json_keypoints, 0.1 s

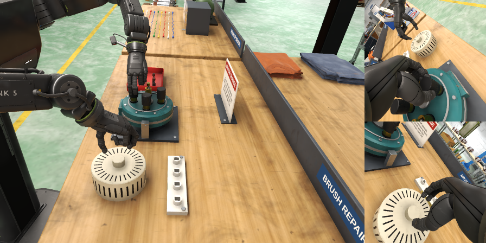R 505 -173 999, 0 0 -100, 82 58 0, 46, tips 12 10 104, 20 68 105, 6 69 105, -9 33 56, -18 32 50. L 452 104 1012, 0 2 -100, -30 96 2, 22, tips 13 -23 104, 20 -58 105, 5 -58 105, -9 -36 47, -19 -35 43. Base. Camera 732 -655 1435, -12 82 -56, 98 19 7
{"right": {"points": [505.8, -173.6, 1119.0, 478.7, -192.3, 999.1, 532.2, -154.4, 999.0], "thumb": [12.3, 10.4, 104.3], "index": [20.3, 68.1, 105.3], "middle": [5.7, 68.9, 104.7], "ring": [-8.5, 33.4, 55.6], "little": [-18.2, 32.4, 49.5]}, "left": {"points": [452.0, 100.8, 1132.3, 445.3, 123.9, 1012.9, 457.9, 83.3, 1011.9], "thumb": [13.3, -22.9, 103.9], "index": [19.6, -57.9, 104.7], "middle": [5.3, -58.0, 104.8], "ring": [-8.8, -36.2, 47.2], "little": [-18.6, -34.6, 43.0]}, "base": [0.0, 0.0, 0.000]}

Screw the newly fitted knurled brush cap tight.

{"right": {"points": [506.6, -172.9, 1118.8, 479.4, -191.7, 998.9, 532.9, -153.9, 998.7], "thumb": [12.3, 10.3, 104.3], "index": [20.3, 68.3, 105.3], "middle": [5.7, 69.0, 104.7], "ring": [-8.6, 33.3, 55.6], "little": [-18.0, 32.4, 49.3]}, "left": {"points": [452.4, 102.8, 1131.9, 456.4, 116.7, 1011.9, 447.6, 90.1, 1011.8], "thumb": [13.3, -43.4, 96.4], "index": [18.6, -45.5, 101.8], "middle": [4.9, -46.0, 100.8], "ring": [-8.9, -36.4, 47.0], "little": [-18.3, -34.6, 42.8]}, "base": [-0.1, 0.1, 0.000]}
